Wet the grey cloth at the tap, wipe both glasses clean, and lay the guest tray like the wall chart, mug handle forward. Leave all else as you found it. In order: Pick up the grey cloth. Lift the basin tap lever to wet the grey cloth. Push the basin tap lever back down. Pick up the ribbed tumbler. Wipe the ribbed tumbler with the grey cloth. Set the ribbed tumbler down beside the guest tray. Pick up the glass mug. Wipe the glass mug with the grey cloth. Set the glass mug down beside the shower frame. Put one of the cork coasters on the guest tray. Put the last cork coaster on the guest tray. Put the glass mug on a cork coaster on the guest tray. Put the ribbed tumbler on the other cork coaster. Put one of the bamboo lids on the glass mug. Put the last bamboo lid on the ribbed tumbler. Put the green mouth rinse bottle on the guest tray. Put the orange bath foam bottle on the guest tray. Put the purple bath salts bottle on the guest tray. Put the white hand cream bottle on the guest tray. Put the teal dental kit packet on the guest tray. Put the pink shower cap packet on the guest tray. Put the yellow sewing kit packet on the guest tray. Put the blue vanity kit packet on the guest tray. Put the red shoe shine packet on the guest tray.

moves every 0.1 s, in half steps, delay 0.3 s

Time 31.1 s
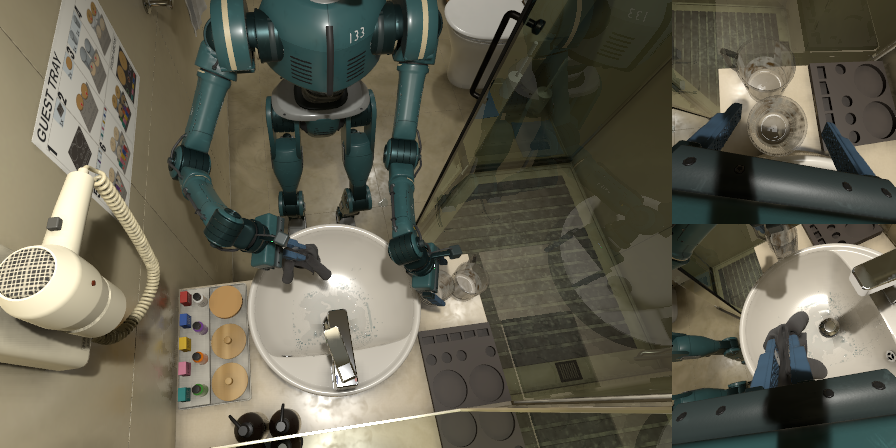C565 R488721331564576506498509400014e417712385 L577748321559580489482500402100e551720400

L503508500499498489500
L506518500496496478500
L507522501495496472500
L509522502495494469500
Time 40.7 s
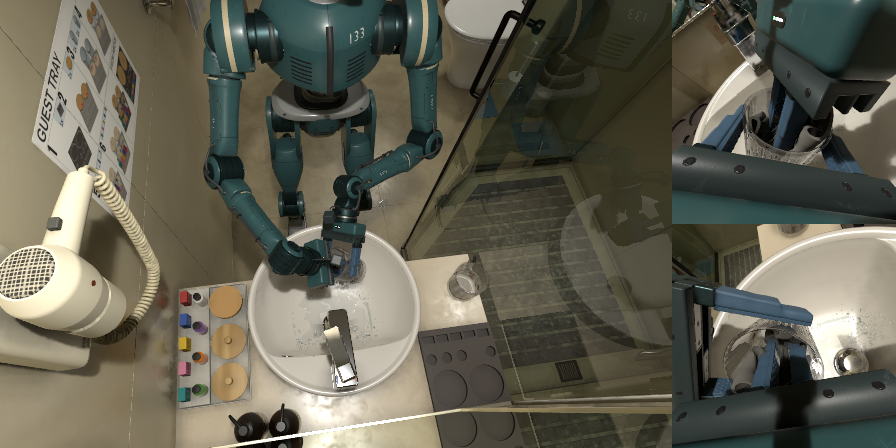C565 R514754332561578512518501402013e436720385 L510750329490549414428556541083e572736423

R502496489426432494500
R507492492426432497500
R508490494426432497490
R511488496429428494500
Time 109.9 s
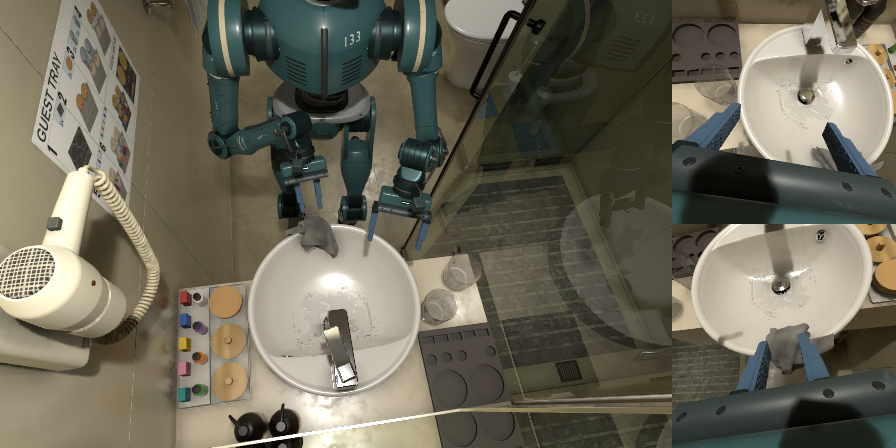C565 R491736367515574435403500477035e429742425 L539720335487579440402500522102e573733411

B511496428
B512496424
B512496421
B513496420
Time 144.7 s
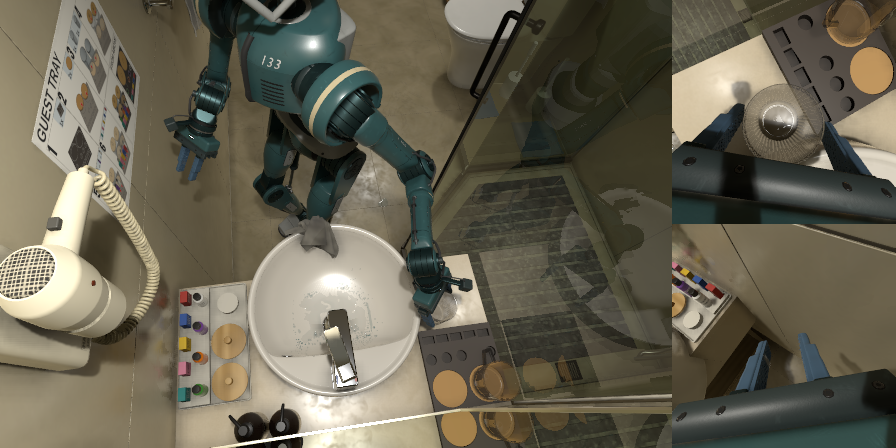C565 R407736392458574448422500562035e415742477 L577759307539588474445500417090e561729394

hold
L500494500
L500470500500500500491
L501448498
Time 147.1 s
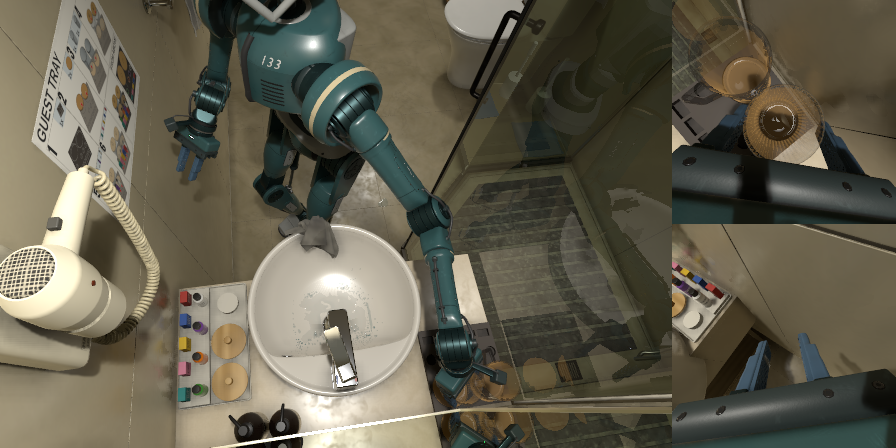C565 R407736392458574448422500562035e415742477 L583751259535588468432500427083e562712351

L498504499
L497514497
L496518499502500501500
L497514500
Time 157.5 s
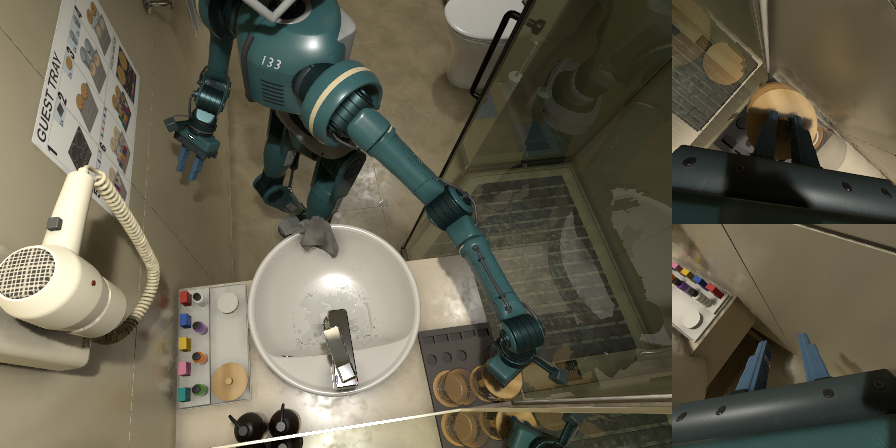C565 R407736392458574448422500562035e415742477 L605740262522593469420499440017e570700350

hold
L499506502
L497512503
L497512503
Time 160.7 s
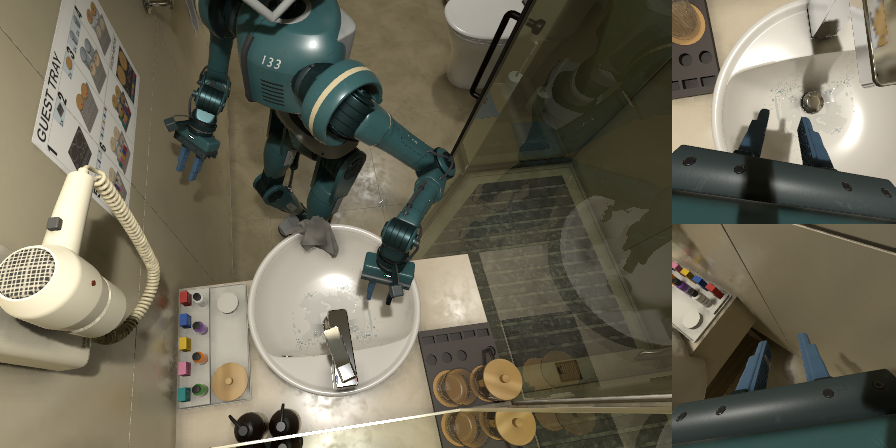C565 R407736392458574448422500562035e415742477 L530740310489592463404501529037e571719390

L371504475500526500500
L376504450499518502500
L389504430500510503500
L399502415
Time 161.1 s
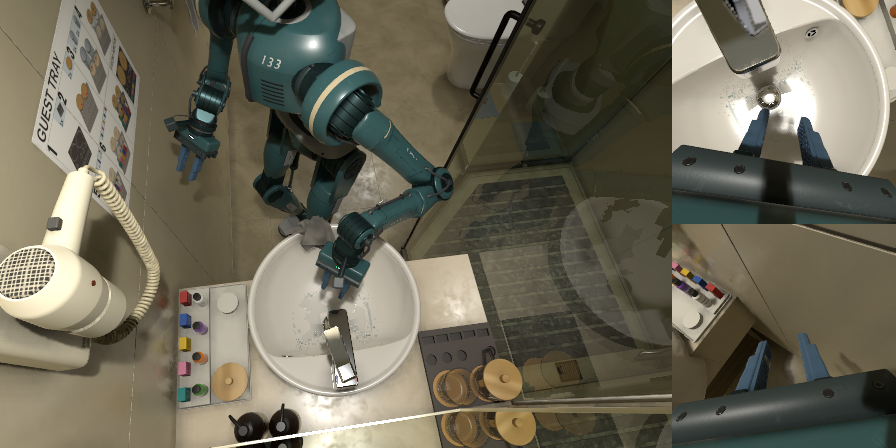C565 R407736392458574448422500562035e415742477 L502741313481592467415501552037e569720376

L406502404499498502500
L411502401499496502500
L414504398499496502500
L414508398499496502500
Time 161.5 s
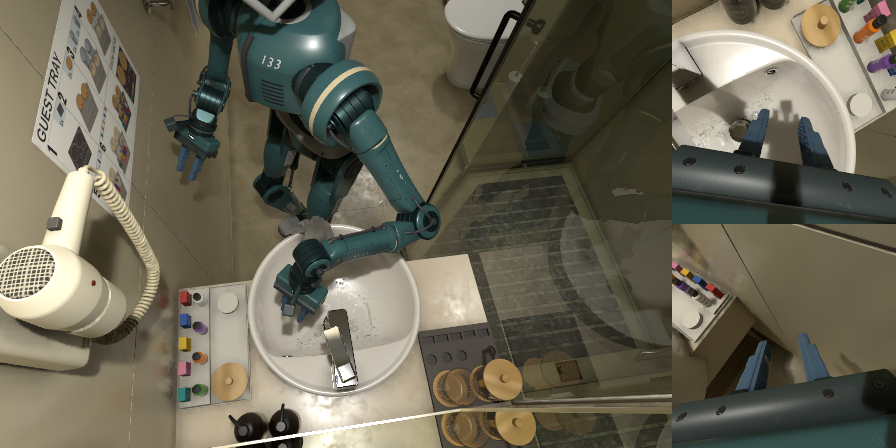C565 R407736392458574448422500562035e415742477 L479742297479592468418500557037e556716350

L409522407499496502500
L408538417499496502500
L412560437499496502500
L419578456499496502500
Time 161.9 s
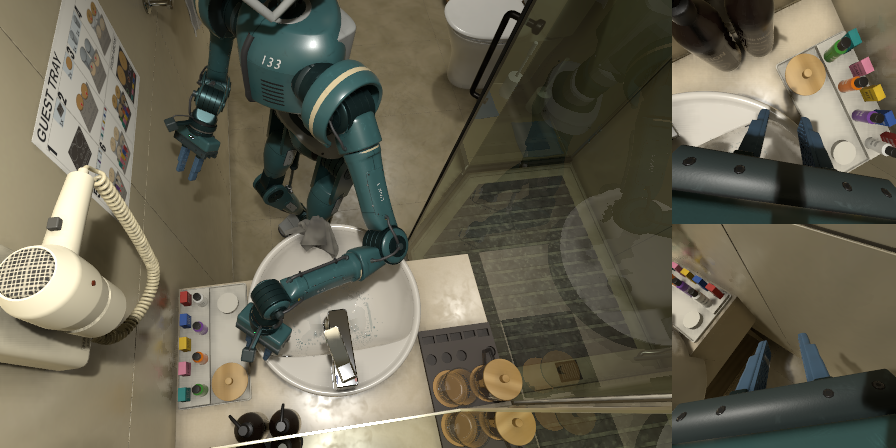C565 R407736392458574448422500562035e415742477 L461744276479592467416500554037e535715334

L441576473
L468562485
L488536492
L497514497
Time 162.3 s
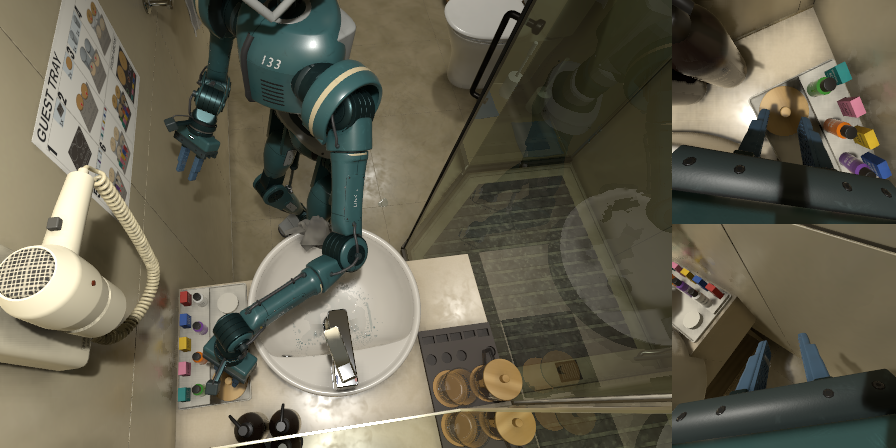C565 R407736392458574448422500562035e415742477 L443758264480592467414500551037e512716331

hold
hold
hold
hold
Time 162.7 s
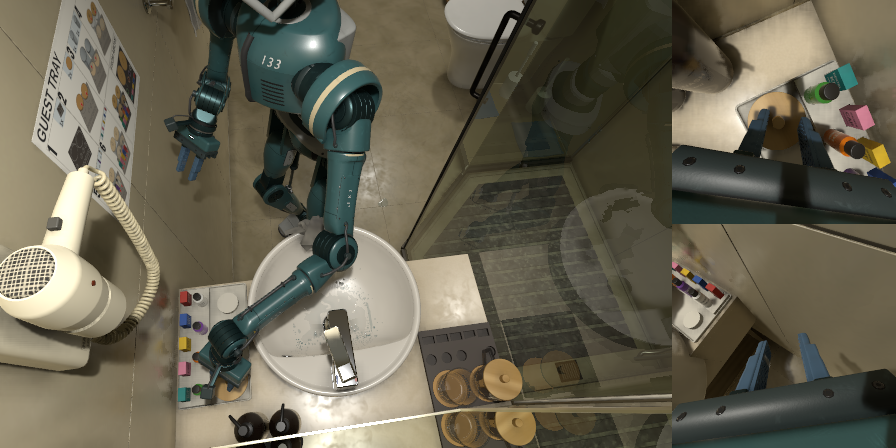C565 R407736392458574448422500562035e415742477 L441765263480592467414500551037e506717332

L503520500
L506540500
L506544500
L501534498
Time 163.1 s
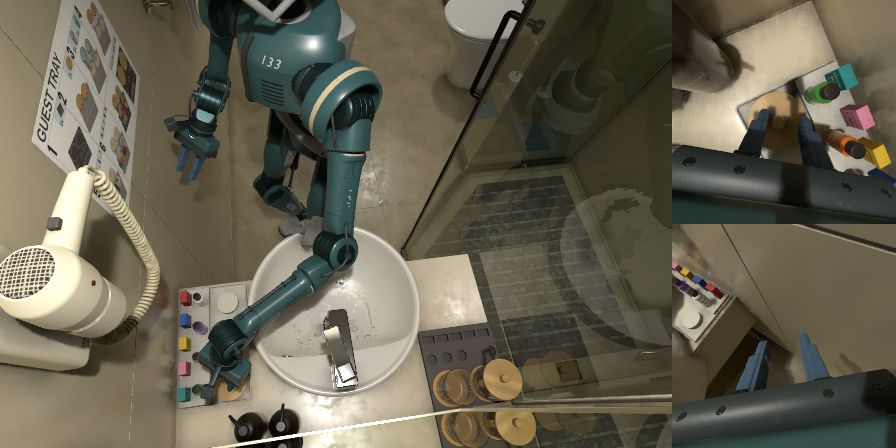C565 R407736392458574448422500562035e415742477 L441765263480592466414500551037e507717332

L500518500
hold
hold
L500500500500500500493
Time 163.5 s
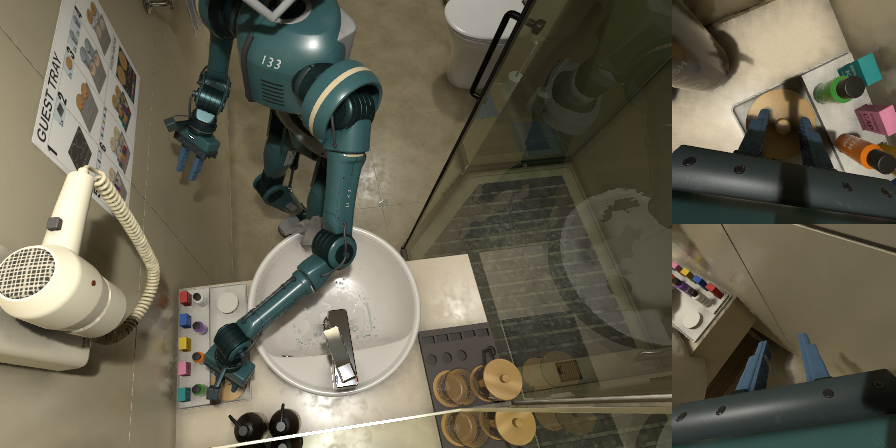C565 R407736392458574448422500562035e415742477 L442773263480592467414500551037e506719333

L500500500
L500500500500500500493
L500500500500500500493
L500500500500500500493
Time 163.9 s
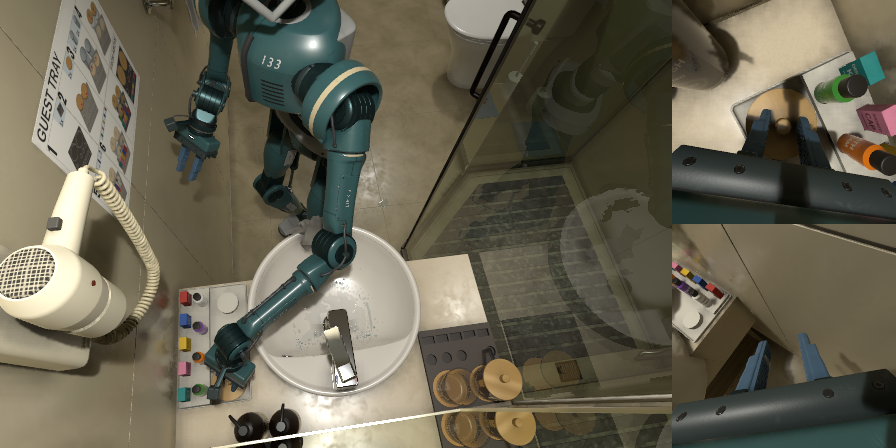C565 R407736392458574448422500562035e415742477 L442773263480592467414500551030e506719333

L500500500500500500493
L500500500500500500493
hold
L500494500
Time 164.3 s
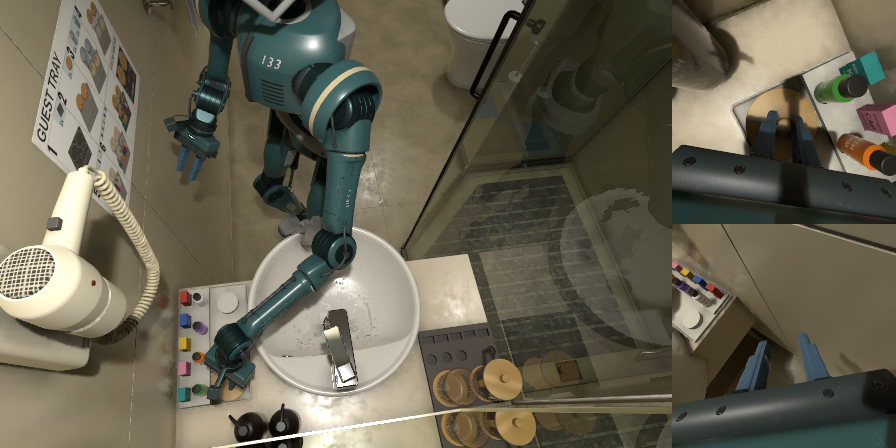C565 R407736392458574448422500562035e415742477 L442773263480592467414500551018e506719334

L500470500500500500493
L501448498500500500504
L501460498
L500486500
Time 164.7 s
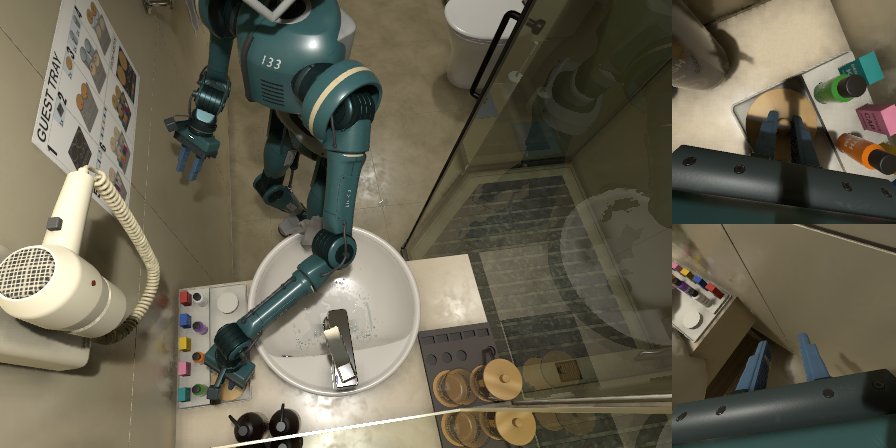C565 R407736392458575448422500562035e415742477 L442772263480592467414500551017e506719333

hold
hold
hold
hold
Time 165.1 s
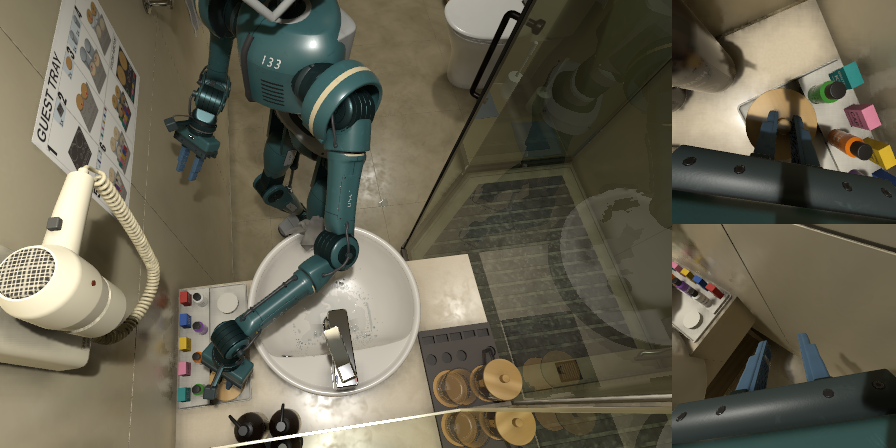C565 R407736392458574448422500562035e415742477 L442766262480592467414500551017e507718332

L515466507
L532428518
L552406532
L564404545
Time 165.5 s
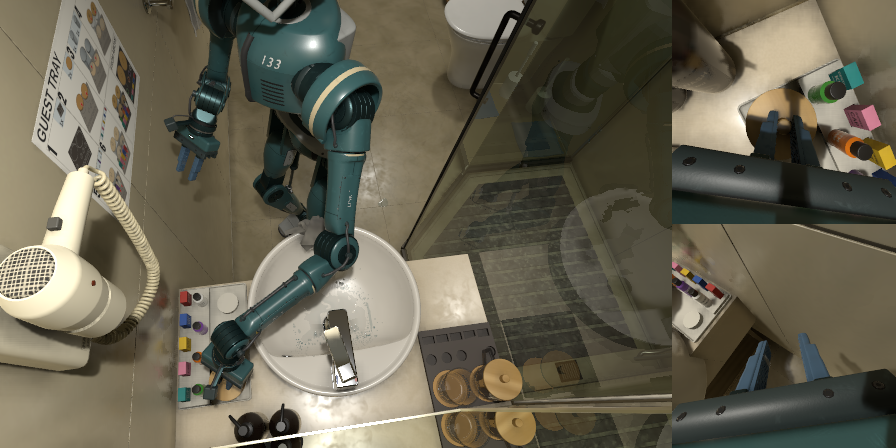C565 R407736392458575448422500562035e415742477 L442765263480592467414500551017e507717332

L577424564501504498500
L588452582503506497500
L591480593504508495500
L592494599505510497500
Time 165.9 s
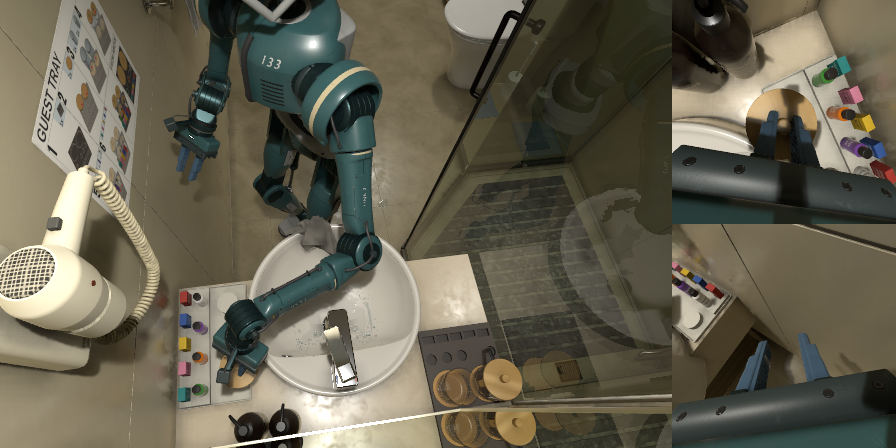C565 R407736392458575448422500562035e415742477 L453746270479592466414500552017e520716331

L595502601505508497500e611492562
L597502598505508497500e599502578
L601502591e584510595
L609502579504500495500e575514608
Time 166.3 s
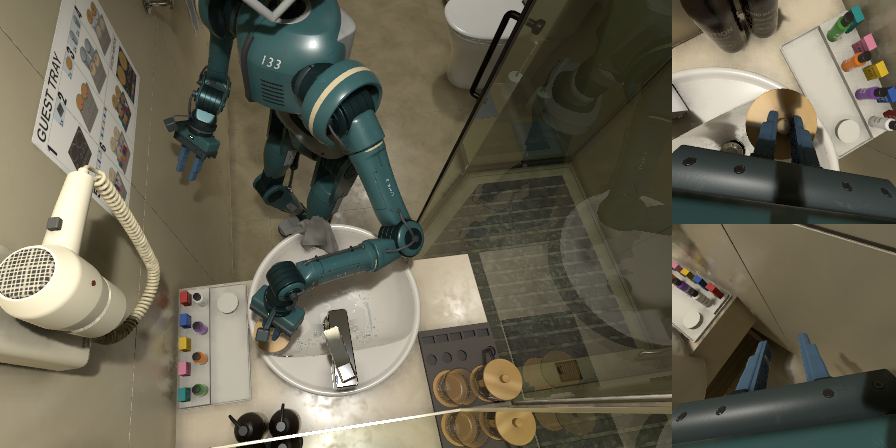C565 R407736392458575448422500562035e415742477 L472741290479593469418500557017e544714338

L620500557504490495500
L628500532503482497500
L633498502500474497500
L634498474500468497500
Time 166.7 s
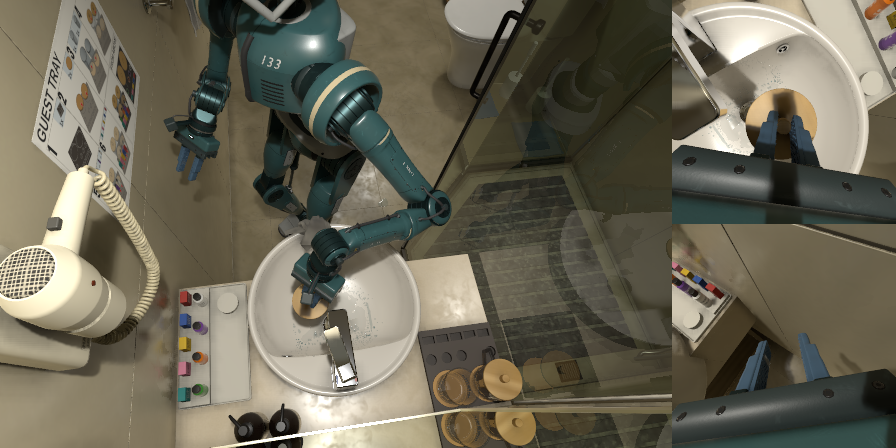C565 R407736392458574448422500562035e415742477 L495741308480594472419500559017e564716358

L628496447498462499500
L620496429498458499500
L612496417498456499500
L609494412497456500500
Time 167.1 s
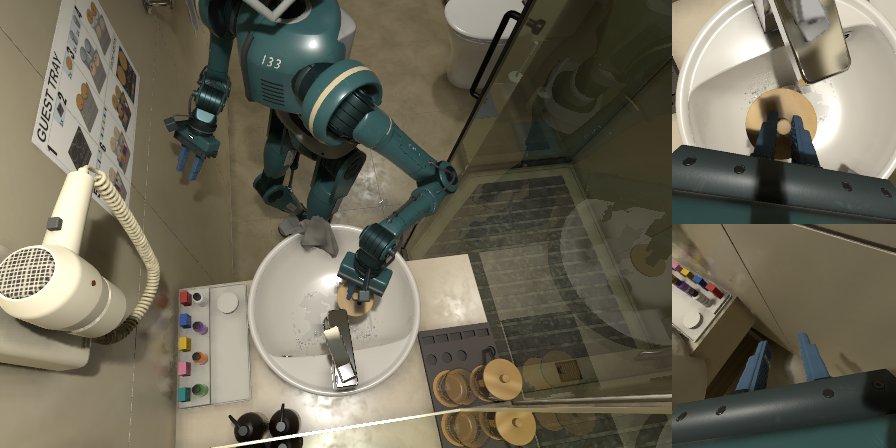C565 R407736392458574448422500562035e415742477 L522740307487594469409500541017e571717379

L606492409497456500500
L606492409497454500500
L606494409496454499500e499472443
L606496412496456499500e499466441
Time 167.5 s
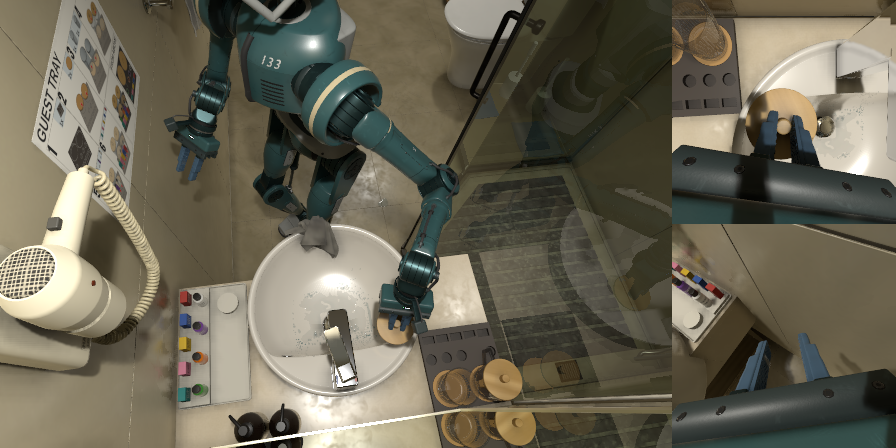C565 R407736392458574448422500562035e415742478 L546739289497594465401500511017e571716375

L605500413496456499500
L598506418497456500500
L575518438498466499500
L550526461497478497500
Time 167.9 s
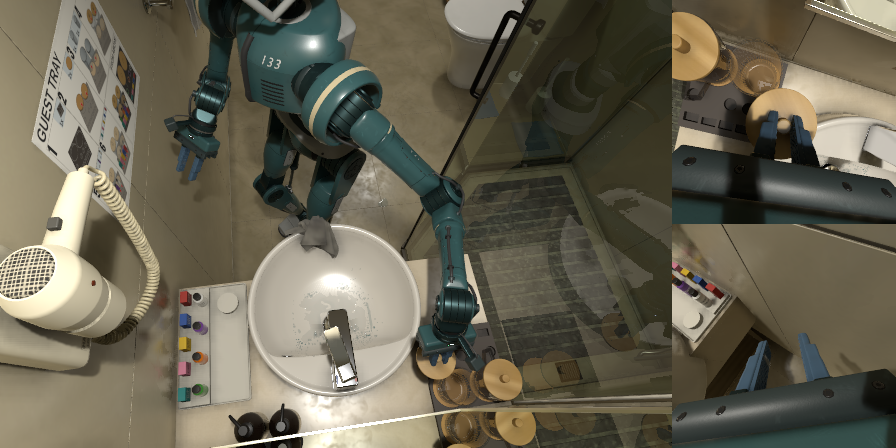C565 R407736392458574448422500562035e415742478 L568738270508593464402500478017e571711363

L526518483
L510506495498496499500
hold
hold
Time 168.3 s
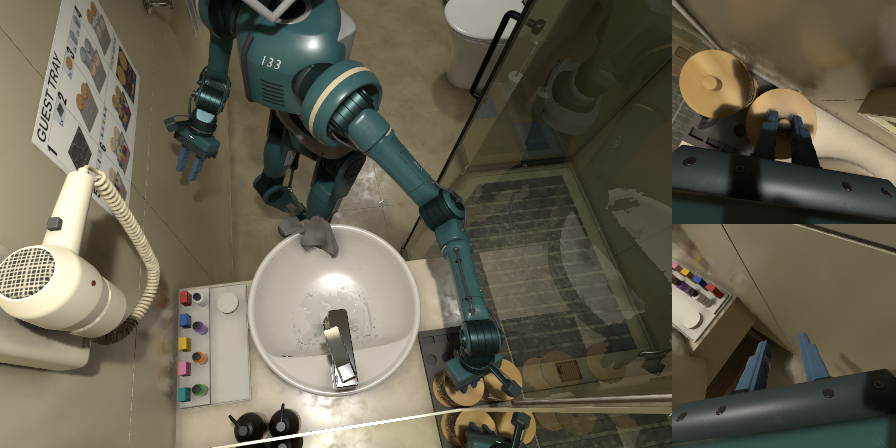C565 R407736392458574448422500562035e415742477 L582742258516592465409500458017e568705351

L498508499
L500516497502500501500
L501518498
L501512498
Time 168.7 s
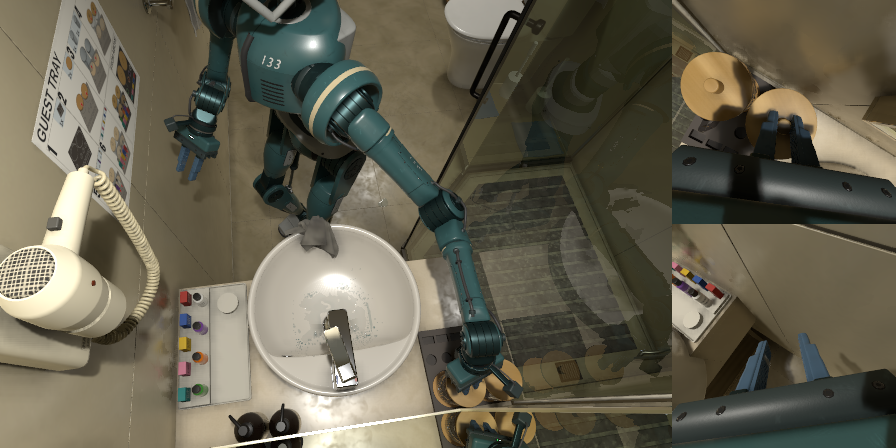C565 R407736392458574448422500562035e415742477 L583742258517592465410500457017e567705351

L500510500
L500508500
L500508500
L500506500500500500514
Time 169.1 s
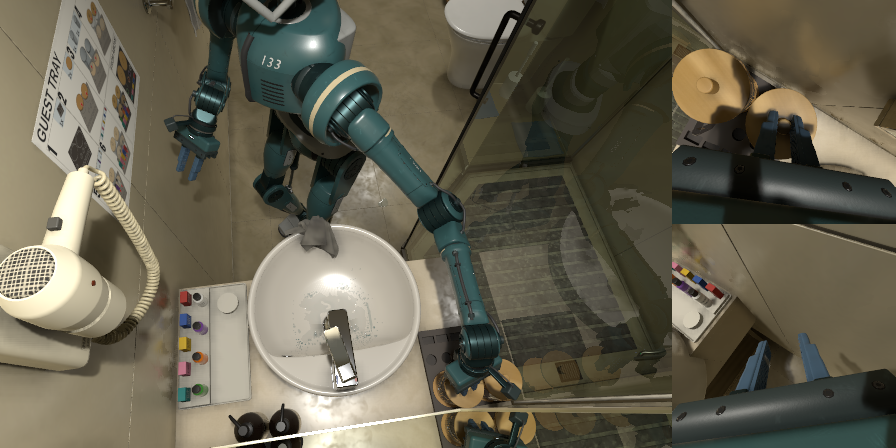C565 R407736392458574448422500562035e415742477 L583745257516592466410500457017e567705351

hold
hold
hold
hold
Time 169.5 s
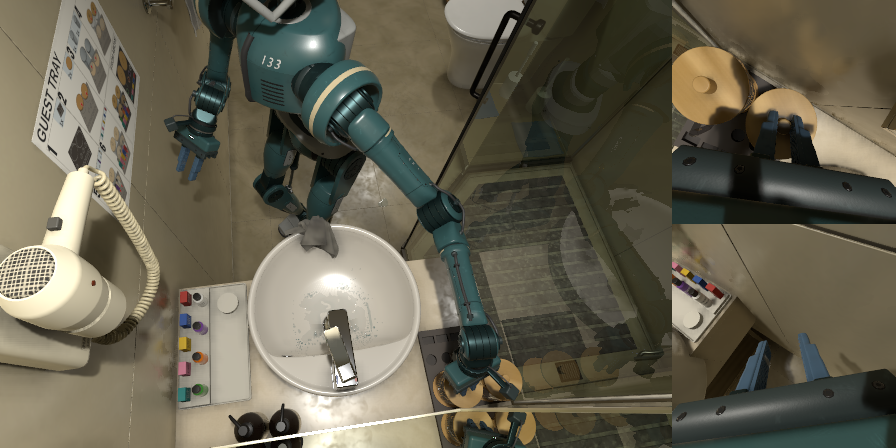C565 R407736392458574448422500562035e415742477 L583747257516592466410500457021e566706351

hold
L485478514500502500500
L467460529500506500500
L437466554500516500500e516522549
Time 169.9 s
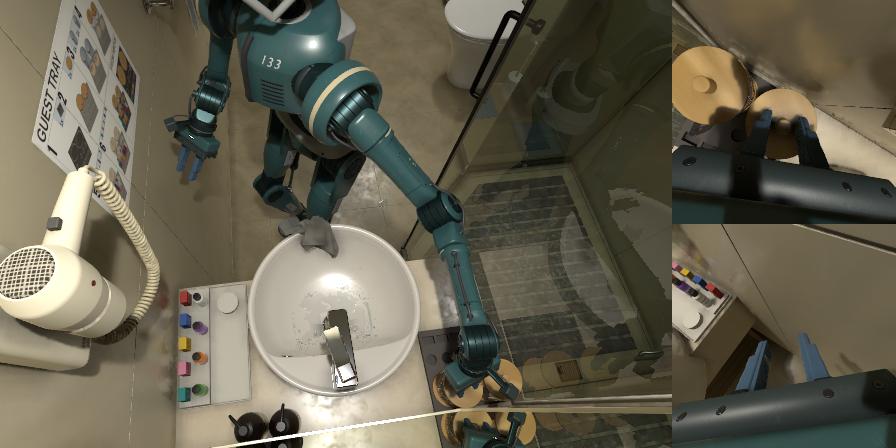C565 R407736392458574448422500562035e415742477 L583747257516592466410500457031e566706351

L412486574500524500500e516534567
L401496586500534500500e512538574
L398498589500542500500e509534572
L397500591500546500500e507526568
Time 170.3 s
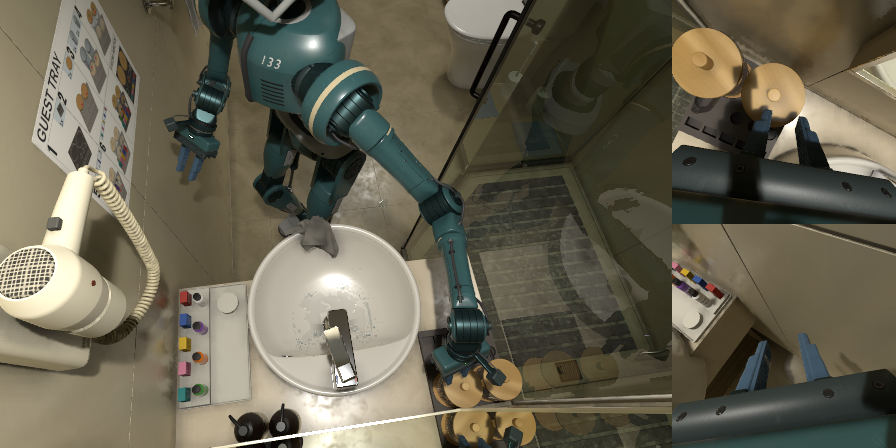C565 R407736392458574448422500562035e415742477 L573741266514592464406500465031e569708356

L394500591500546500500e506520563
L394500591502548501500
L394502591502548501500
L393502587502548501500
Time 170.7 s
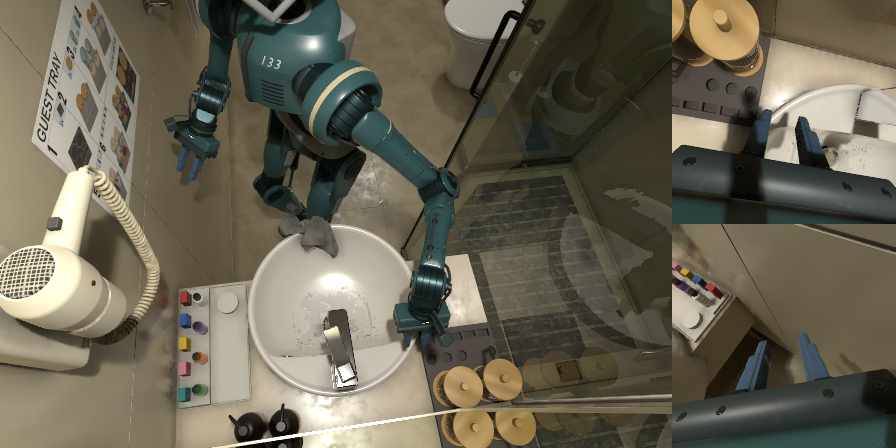C565 R407736392458575448422500562035e415743477 L551741285503592461400501494031e571716372

L386500579500548500500
L380502565500546500500
L371502547502542501500
L368502520502536501500
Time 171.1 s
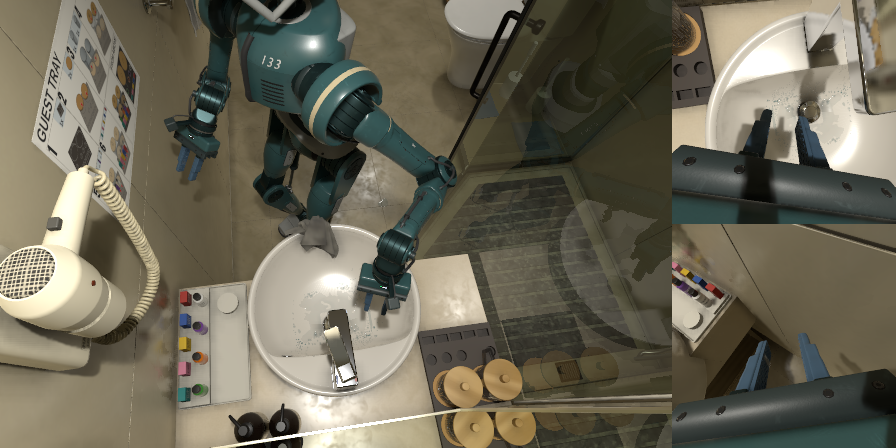C565 R407736392458574448422500562035e415742477 L528741304489592462404501529031e571718383

L366504495502530501500
L369504468500520503500
L377504446499512502500
L387504428500508500500
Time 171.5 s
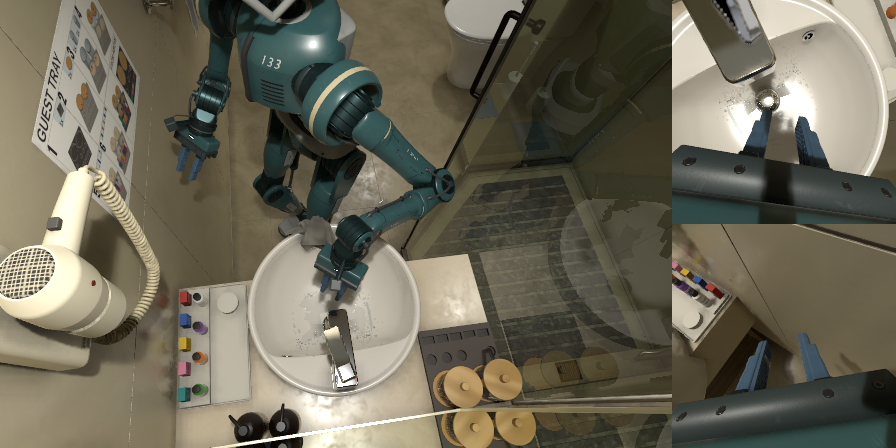C565 R407736392458574448422500562035e415742477 L501741312479592467416501555031e569719375

L395504416
L399504409500500503500
L401502406499498502500
L401502406499496502500
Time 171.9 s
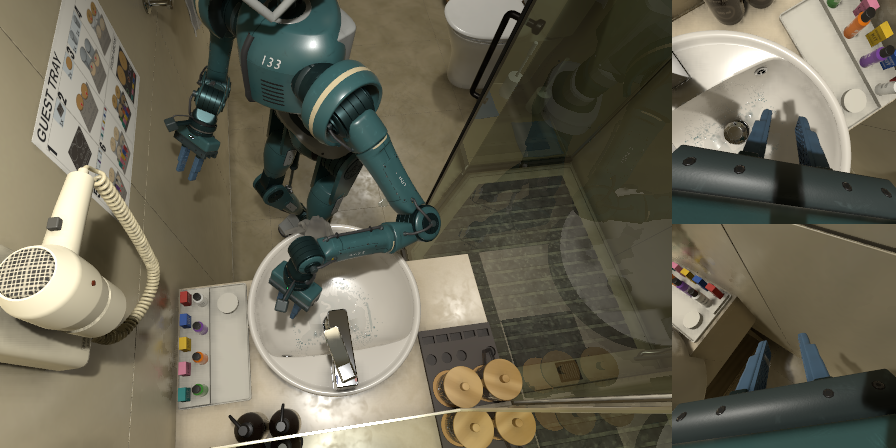C565 R407736392458574448422500562035e415742477 L476743299477592469421501561031e556715348

L399504406
L399506406499498502500
L400506410
L401514422499498502500
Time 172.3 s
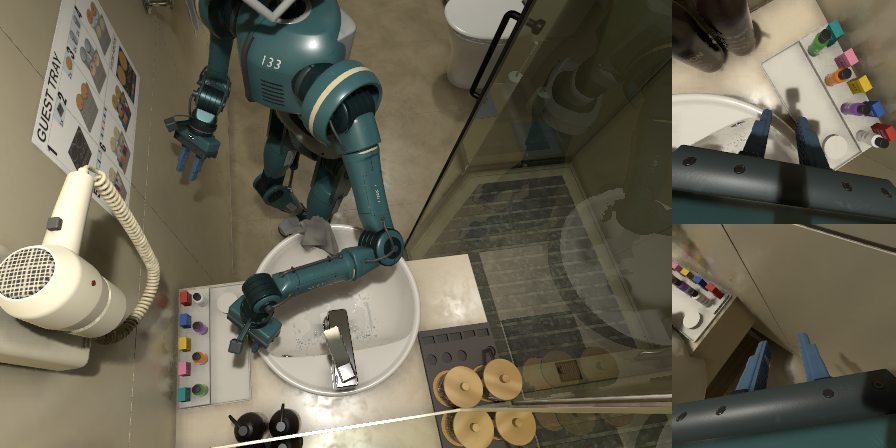C565 R407736392458574448422500562035e415742477 L455744280477592469420500559031e533715333

L403524434497496500500
L426536457
L456542478
L482532490
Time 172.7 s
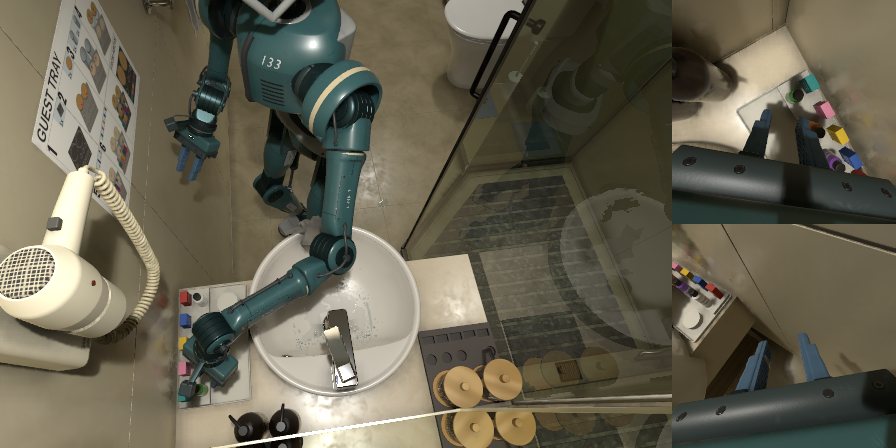C565 R407736392458574448422500562035e415742477 L434747262477592469419499558031e505711328

L494512495
hold
hold
hold
